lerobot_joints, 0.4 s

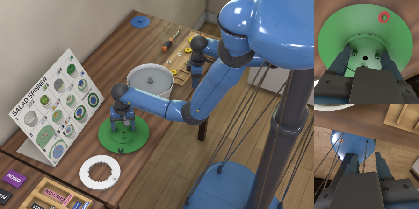R joints -24 -13 118 0 -105 0, 327 -107 95, 0 0 -100, 41 -91 0, 40. L joints 3 12 78 0 -90 -58, 507 235 26, 0 0 -100, -82 -57 0, 73. Torso joints 832. Base. Camera -179 1187 1458, 32 -59 -74, -88 -48 0
{"right_j1.pos": -23.8, "right_j2.pos": -13.2, "right_j3.pos": 117.9, "right_j4.pos": 0.0, "right_j5.pos": -104.6, "right_j6.pos": -0.2, "right_grip.pos": 42, "left_j1.pos": 2.6, "left_j2.pos": 11.7, "left_j3.pos": 78.0, "left_j4.pos": 0.0, "left_j5.pos": -89.7, "left_j6.pos": -58.0, "left_grip.pos": 78, "t1.pos": 831.7, "forward.pos": 0.0, "left.pos": 0.0, "turn_left.pos": 0.0}

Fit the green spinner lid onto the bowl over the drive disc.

{"right_j1.pos": -23.8, "right_j2.pos": -13.2, "right_j3.pos": 117.9, "right_j4.pos": 0.0, "right_j5.pos": -104.6, "right_j6.pos": -0.2, "right_grip.pos": 42, "left_j1.pos": 2.6, "left_j2.pos": 11.6, "left_j3.pos": 78.7, "left_j4.pos": 0.0, "left_j5.pos": -90.3, "left_j6.pos": -58.0, "left_grip.pos": 56, "t1.pos": 831.7, "forward.pos": 0.0, "left.pos": 0.0, "turn_left.pos": 0.0}
